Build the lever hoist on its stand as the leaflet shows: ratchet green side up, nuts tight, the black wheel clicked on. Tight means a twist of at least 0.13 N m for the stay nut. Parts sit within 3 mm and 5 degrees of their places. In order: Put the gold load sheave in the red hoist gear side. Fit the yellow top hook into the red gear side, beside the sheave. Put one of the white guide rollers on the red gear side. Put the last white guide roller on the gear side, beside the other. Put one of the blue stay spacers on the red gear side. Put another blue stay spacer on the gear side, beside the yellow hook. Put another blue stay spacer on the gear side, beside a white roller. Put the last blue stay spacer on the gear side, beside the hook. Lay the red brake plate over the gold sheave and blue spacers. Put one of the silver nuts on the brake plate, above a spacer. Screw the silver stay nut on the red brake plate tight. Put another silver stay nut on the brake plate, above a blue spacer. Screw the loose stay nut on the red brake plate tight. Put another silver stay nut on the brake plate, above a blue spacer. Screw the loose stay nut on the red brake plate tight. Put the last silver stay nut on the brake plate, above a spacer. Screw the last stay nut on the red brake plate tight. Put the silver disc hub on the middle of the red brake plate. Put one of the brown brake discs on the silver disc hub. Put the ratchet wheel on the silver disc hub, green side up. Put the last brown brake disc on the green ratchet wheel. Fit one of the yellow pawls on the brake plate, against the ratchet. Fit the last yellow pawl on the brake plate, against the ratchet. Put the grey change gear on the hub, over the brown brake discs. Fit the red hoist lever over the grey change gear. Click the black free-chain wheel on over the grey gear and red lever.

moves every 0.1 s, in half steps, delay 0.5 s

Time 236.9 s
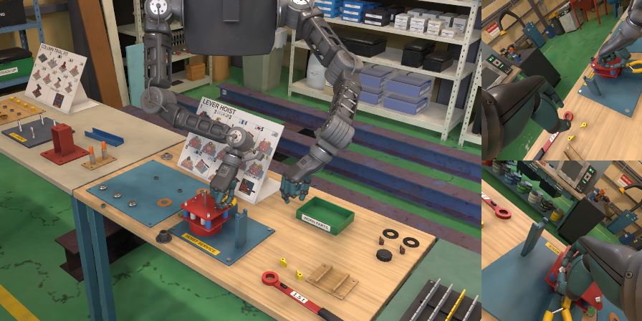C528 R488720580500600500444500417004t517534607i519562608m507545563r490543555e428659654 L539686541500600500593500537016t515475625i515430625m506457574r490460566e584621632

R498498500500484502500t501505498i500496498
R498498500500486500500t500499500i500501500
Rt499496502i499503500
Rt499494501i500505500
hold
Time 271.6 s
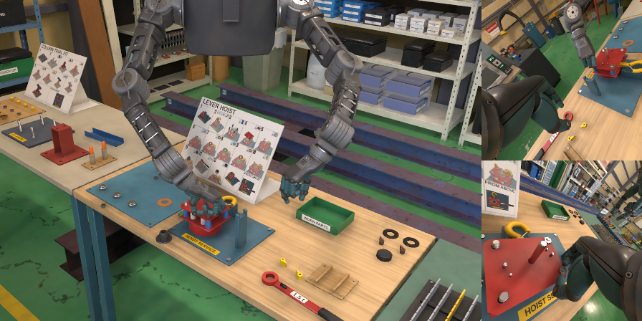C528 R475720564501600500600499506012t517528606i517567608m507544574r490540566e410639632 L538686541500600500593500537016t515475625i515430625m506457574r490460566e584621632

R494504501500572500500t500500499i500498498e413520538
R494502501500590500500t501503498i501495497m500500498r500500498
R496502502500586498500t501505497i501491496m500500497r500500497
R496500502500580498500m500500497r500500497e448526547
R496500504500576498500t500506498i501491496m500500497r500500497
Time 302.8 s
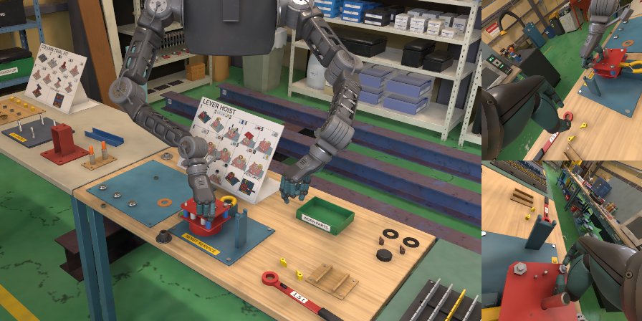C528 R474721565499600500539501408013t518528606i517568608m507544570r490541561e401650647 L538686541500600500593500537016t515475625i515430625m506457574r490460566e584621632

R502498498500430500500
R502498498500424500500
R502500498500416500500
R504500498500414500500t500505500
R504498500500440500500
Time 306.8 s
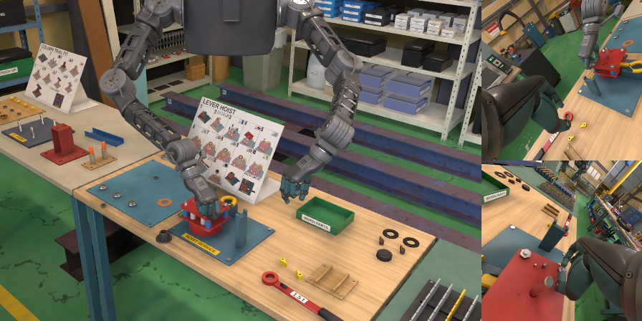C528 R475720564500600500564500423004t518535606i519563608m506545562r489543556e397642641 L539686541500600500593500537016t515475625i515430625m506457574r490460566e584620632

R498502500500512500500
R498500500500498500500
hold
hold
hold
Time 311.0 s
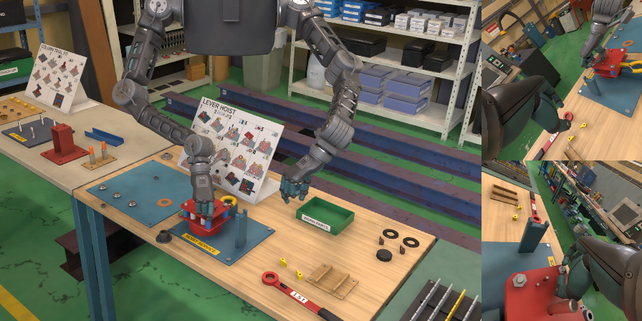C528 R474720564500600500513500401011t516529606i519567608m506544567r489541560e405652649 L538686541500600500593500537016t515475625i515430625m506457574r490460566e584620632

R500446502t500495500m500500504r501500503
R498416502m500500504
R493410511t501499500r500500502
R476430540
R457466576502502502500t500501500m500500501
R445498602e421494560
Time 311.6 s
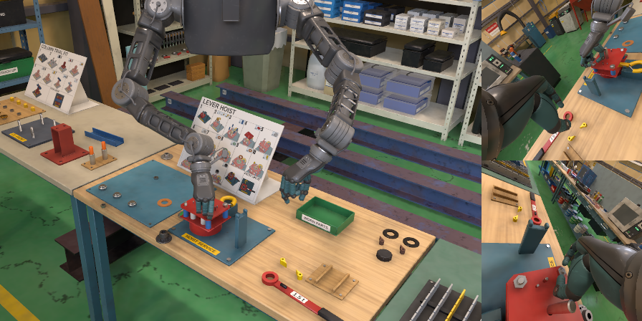C528 R475717564500600500513500401014t517527606i518568608m506543570r490541563e405652649 L539686541500600500593500537016t515475625i515430625m506457574r490460566e584621632

R443508602500504500500e422490566
R441514600e424484570
R443518600502504500500
R443520600
R445522598502504500500
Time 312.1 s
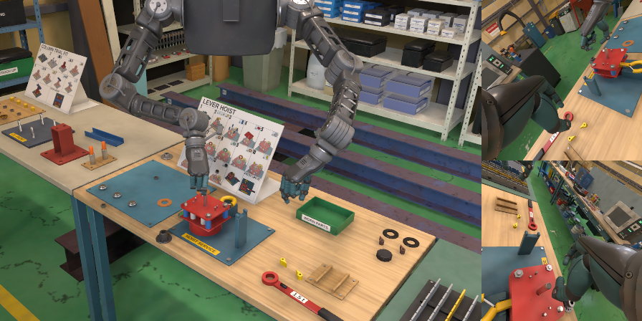C528 R469702575500600500513500401016t517525606i517569608m506543574r490541566e394649652 L538686541500600500593500536016t515475625i515430625m506457574r490460566e584620632

R445524600500504500500
R445526600500504500500
R445526598502504500500e447450555
R445528596502504500500e452446549
R445530596500504500500e458444544
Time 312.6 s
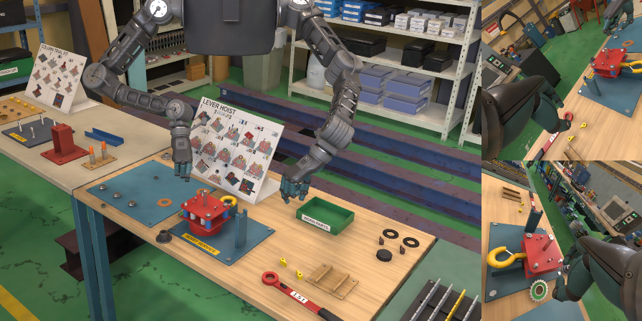C528 R454705600500600500510500401016t517525606i517569608m506543574r490541566e375645669 L538686541500600500593500537016t515475625i515430625m506457574r490460566e584621632

R445532598500504500500
R445534598500504500500
R447536595502504500500
R449540593502504500500
R450544587500504500500
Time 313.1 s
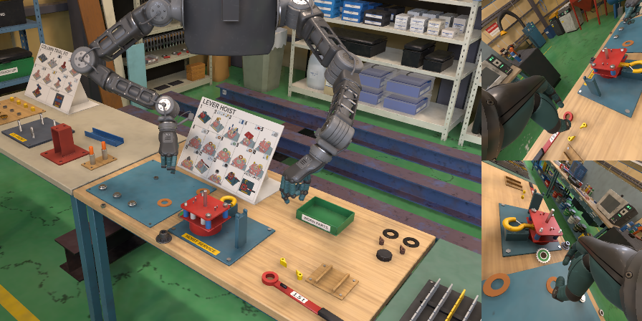C528 R440712624500600500507500400016t517525606i517569608m506543574r490541566e362634684 L538686541500600500593500537016t515475625i515430625m506457574r490460566e584621632

R457544576
R464544564500502502500
R474540547
R483538534
R490534519
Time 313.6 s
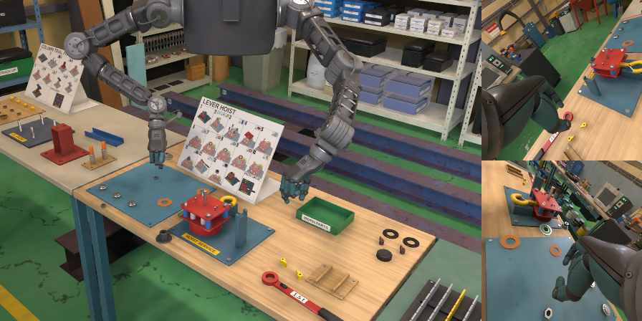C528 R427721648500600500503500400016t517525606i517569608m506543574r490541566e354621694 L538686541500600500593500537016t515475625i515430625m506457574r490460566e584620632

R493526509500502500500
R498514502
hold
hold
hold
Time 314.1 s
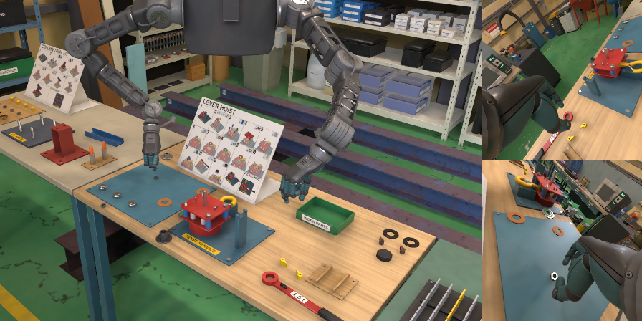C528 R419731661499600500502500400016t517525606i517569608m506543574r490541566e354620698 L538686541500600500593500537016t515475625i515430625m506457574r490460566e584620632

hold
R500502498
R500506496
R499508494500502500500
R501510494
R501508494500504500500
R501508494
R499508494
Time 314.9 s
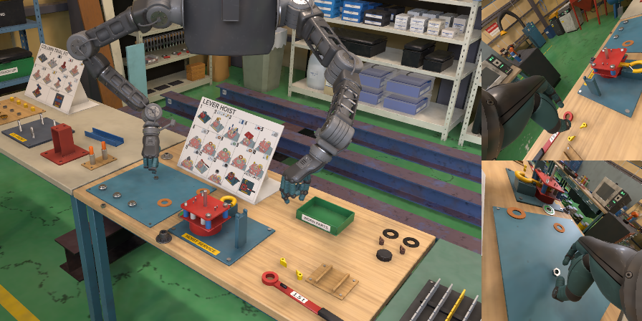C528 R419734661500600500501500400016t517525606i517569608m506543574r490541566e355622699 L538686541500600500593500537016t515475625i515430625m506457574r490460566e584620632

R499510494502502500500
R500508496
R499508494500504498500
R500508496
R500512498
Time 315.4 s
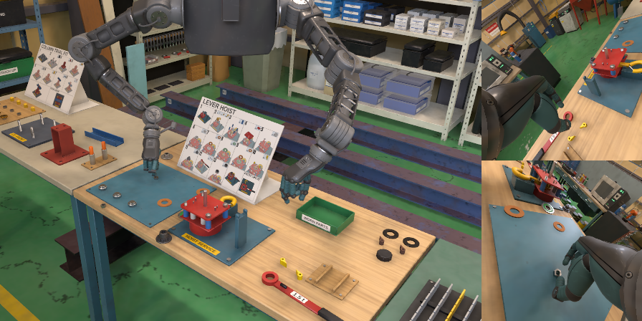C528 R419736660500600500499500400016t517525606i517569608m506543574r490541566e356624700 L538686541500600500593500537016t515475625i515430625m506457574r490460566e584620632

R500512500
R500512500e503508494
R502510500
R500510500
R500508500
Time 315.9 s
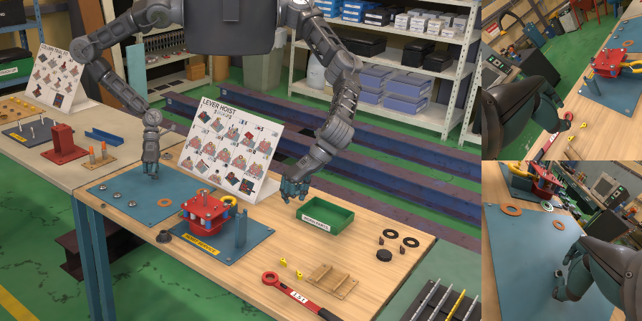C528 R419738659500600500497500400016t517525606i517569608m506543574r490541566e357626700 L538686541500600500593500537016t515475625i515430625m506457574r490460566e584620632

R500508500
R500506500
R500506500
R500506500
R500500500
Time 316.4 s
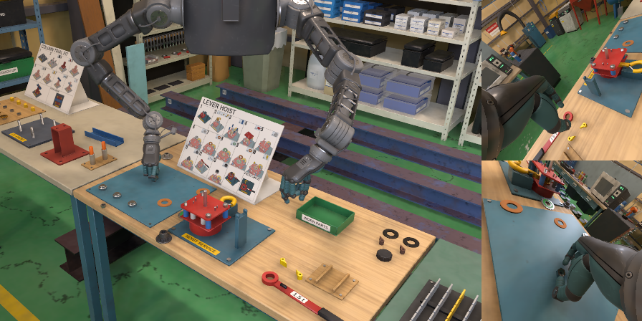C528 R419741658500600500497500400016t517525606i517569608m506543574r490541566e357628700 L538686541500600500593500537016t515475625i515430625m506457574r490460566e584621632

hold
hold
hold
hold
hold
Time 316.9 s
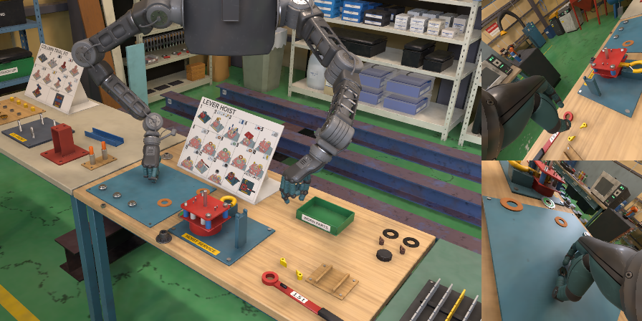C528 R419742658500600500497500400016t517525606i517568607m506543574r490541566e358629700 L538686541500600500593500537016t515475625i515430625m506457574r490460566e584620632

Rt500503500i500496500
Rt501505500i501495500
Ri501495500
Ri500495500
Ri500495500
Rt500502500i500495500
Rt500503500i501495500
Rt500500499i500499499
Rt500502498i500497498m500500499r500500499
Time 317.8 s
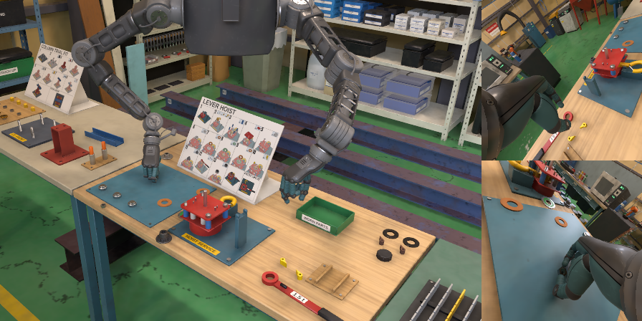C528 R419742658500600500497500400010t517529606i518564608m506543574r490541566e358629700 L538686541500600500593500537016t515475625i515430625m506457574r490460566e584621632

Rt501505498i501495497m500500497r500500497
Rt500504498
Rt500505498i501494497m500500497r500500497
Rm500500497r500500497
Rm500500497
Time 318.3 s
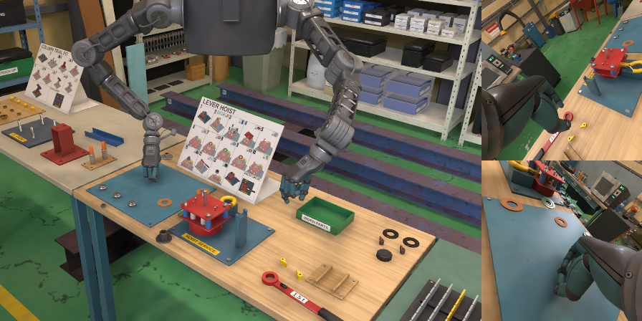C528 R419742658500600500497500400006t518531607i518560608m506543574r490541566e358629700 L538686541500600500593500537016t515475625i515430625m506457574r490460566e584620632

Rm500500497r500500497
hold
Rm500500497r500501497
hold
R500492500m500500497
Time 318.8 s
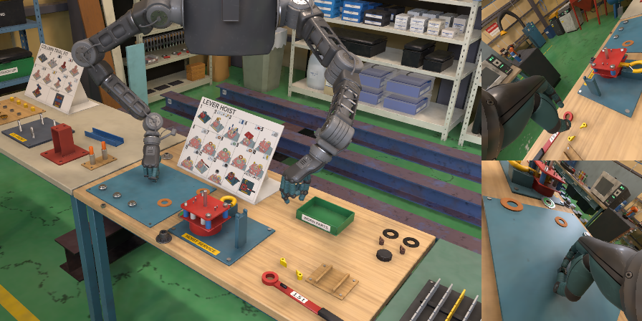C528 R419742659500600500497500400005t518532606i518560608m506544570r490541561e358629700 L538686541500600500593500537016t515475625i515430625m506457574r490460566e584620632

R502474498500496500500m500501498r500501499
R509456489500490500500
R521446472500478500500
R532446457500468500500
R537452450500462500500
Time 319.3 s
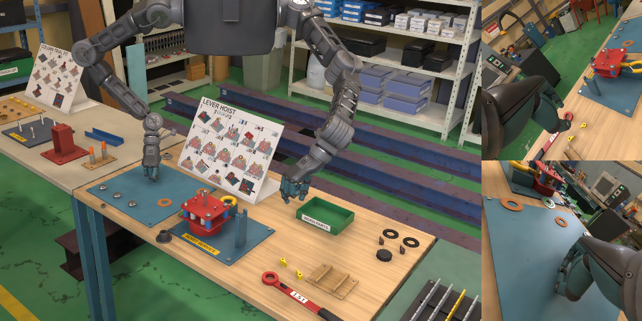C528 R419742658500600500497500400005t518532606i518560608m506544565r490541557e358629700 L538686541500600500593500537016t515475625i515430625m506457574r490460566e584620632

R539462450500460500500
R540468452500460500500
R538472454500460500500
R534476455500460500500
R534478455500460498500
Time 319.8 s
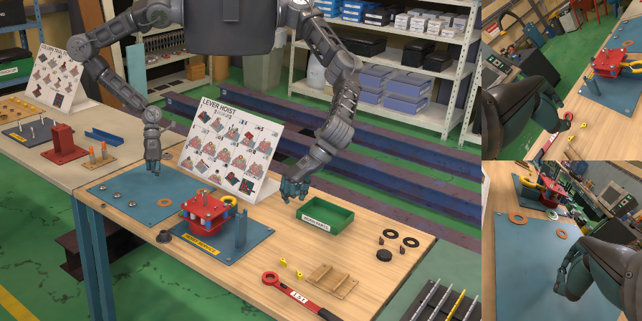C528 R423732654500600500511500401005t518532606i518560608m506544563r490542556e355623696 L538686541500600500593500537016t515475625i515430625m506457574r490460566e584621632

R534480457500458498500
R532480459500458500500
R532482459500460500500
R530482459500460500500
R530484459500460498500
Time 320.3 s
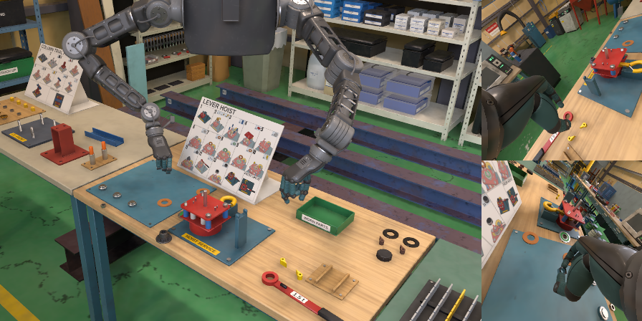C528 R432724642499600501544501410005t518532606i518560608m506544563r490542556e354621689 L538686541500600500593500537016t515475625i515430625m506457574r490460566e584620632

R532484459500460498500
R532486459500460500500
R532486459500458500500
R532486459500458500500
R532486459500460500500
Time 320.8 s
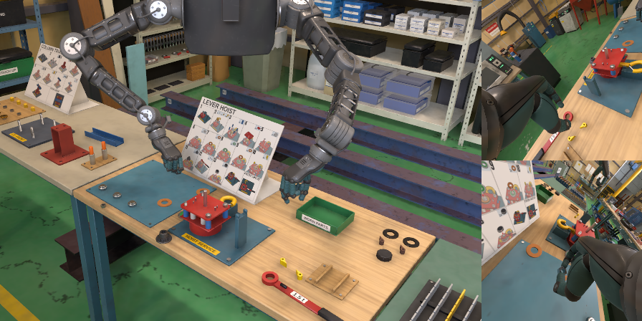C528 R441719631499600501572501431005t518532606i518560608m506544563r490542556e355620679 L538686541500600500593500537016t515475625i515430625m506457574r490460566e584621632

R534486457500460500500e531484425
R534488455500460500500
R536488452500458500500
R540490454500460500500
R541490450500460500500
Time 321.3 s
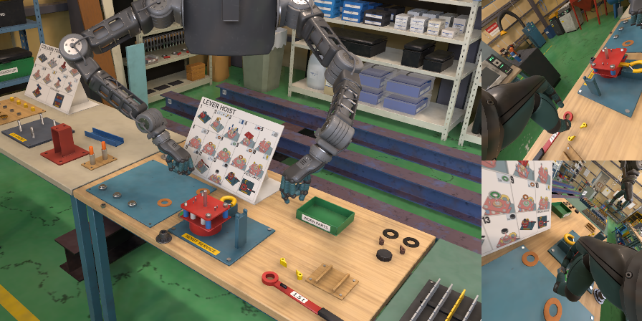C528 R449716621500600500592500460005t518532606i518560608m506544563r490542556e359618663 L538686541500600500593500537016t515475625i515430625m506457574r490460566e584620632

R541492448500462500500
R539494448500466500500
R538500452500472500500
R534508459500478500500
R525516469500482500500
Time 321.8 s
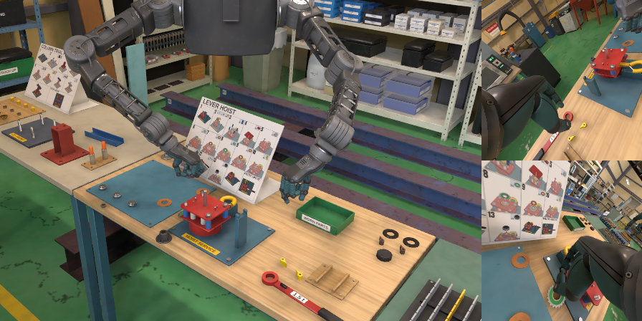C528 R458713610500600500600500494005t518532606i518560608m506544563r490542556e368617646 L538686541500600500593500537016t515475625i515430625m506457574r490460566e584621632

R514520483
R505518493500494502500
R500512498
hold
hold
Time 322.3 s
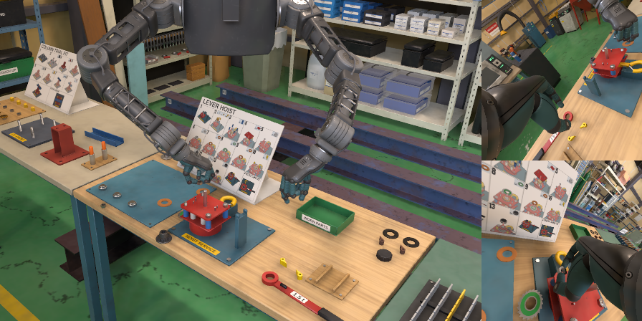C528 R468712598500600500598500521005t518532606i518560608m506544563r490542556e382622636 L538686541500600500593500537016t515475625i515430625m506457574r490460566e584621632

hold
hold
hold
Re499518512
R502500500e498536526
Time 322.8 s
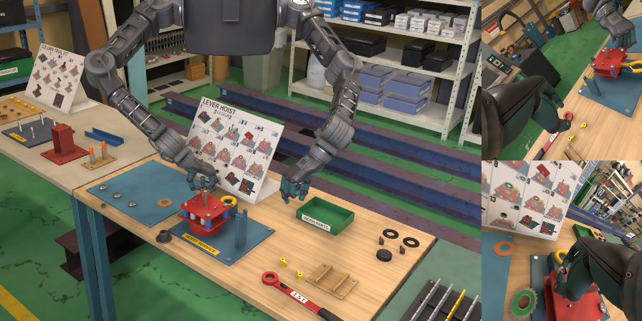C528 R470715595499600501596501527005t518532606i518560608m506544563r490542556e386625634 L538686541500600500593500537016t515475625i515430625m506457574r490460566e584621632

R502500502e499546534
Re501544534
Re505544534
Re509544535
R502500500e513546535
R502500498498500498500e515544535
Re518544536
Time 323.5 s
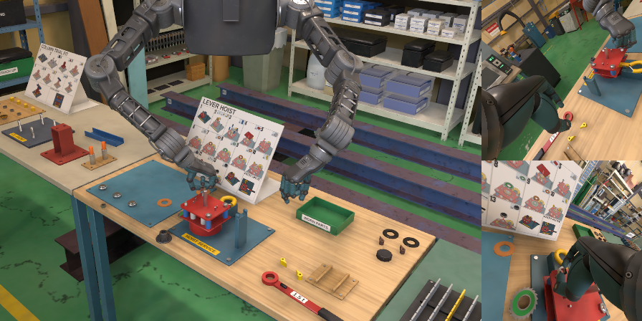C528 R470715595499600501596501527005t518532606i518560608m506544563r490542556e386630638 L538686541500600500593500537016t515475625i515430625m506457574r490460566e584620632

Re524544536
Re528544536
Re529540531
R500498500
hold
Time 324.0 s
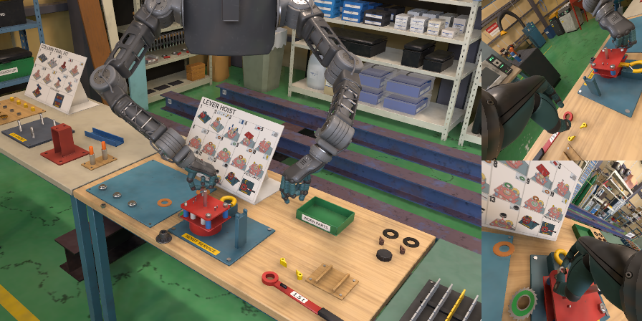C528 R470715595499600500596500527005t518532606i518560608m506544563r490542556e389641646 L538686541500600500593500537016t515475625i515430625m506457574r490460566e584621632

hold
hold
hold
hold
R498502498502500502500
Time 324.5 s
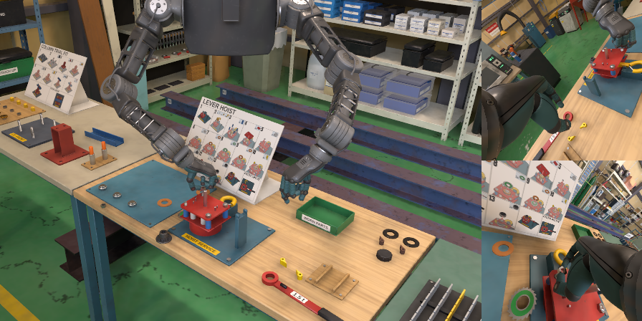C528 R470716595500600500596500527005t518532606i518560608m506544563r490542556e394651654 L538686541500600500593500537016t515475625i515430625m506457574r490460566e584621632

R496504498
R496506496
R496506498
R498506498
R498508500500500502500
R500510500
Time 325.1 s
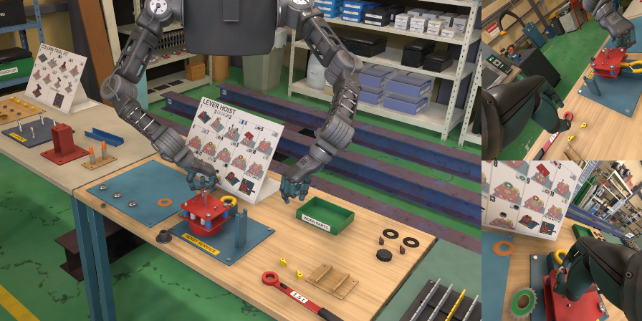C528 R469716595499600501596501527005t518532606i518560608m506544563r490542556e394651654 L538686541500600500593500537016t515475625i515430625m506457574r490460566e584621632

R500508500
R500508500
R500510500
R500500500
hold
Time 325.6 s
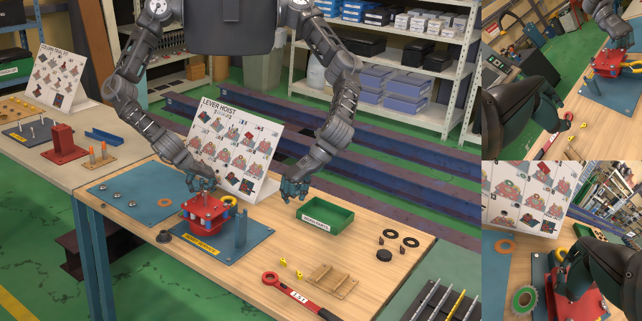C528 R469717595498600501596501527005t518532606i518560608m506544563r490542556e395651654 L538686541500600500593500537016t515475625i515430625m506457574r490460566e584621632

hold
hold
hold
hold
hold
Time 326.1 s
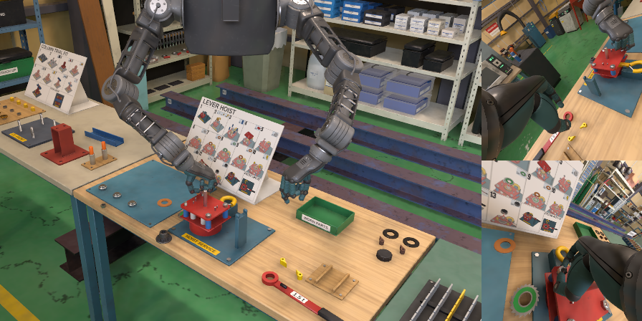C528 R469718595498600501596502527005t518533606i518560608m506544563r490542556e395651654 L538686541500600500593500537016t515475625i515430625m506457574r490460566e584621632

R500502500
hold
R500504500
R500504500
hold
R500504502
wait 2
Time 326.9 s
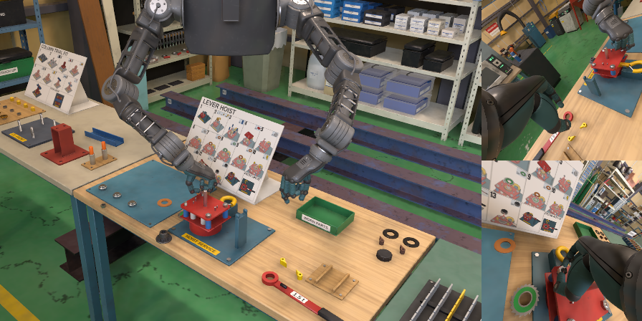C528 R469718595498600501596502527005t518533606i518560608m506544563r490542556e395651654 L538686541500600500593500537016t515475625i515430625m506457574r490460566e584621632

R498506500500546500500t500505498i501493497r500501499
R498506500500592500500i501492497m500501499
R496504504502616500500t500506497e469528595
R496504504500614500500
R496500500500614500500i502491496e520544605
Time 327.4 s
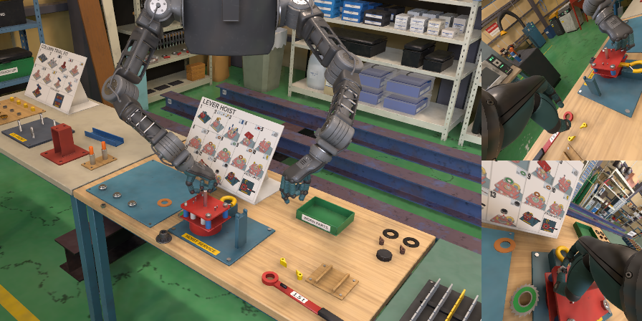C528 R469718595498600501596501527004t518533606i518560607m506544563r490542556e395651654 L538686541500600500593500537016t515475625i515430625m506457574r490460566e584621632

R498498500498614498500
R498498500498616498500
R498498498498618500500
R498496498498620500500
R496496500500622502500e657526565
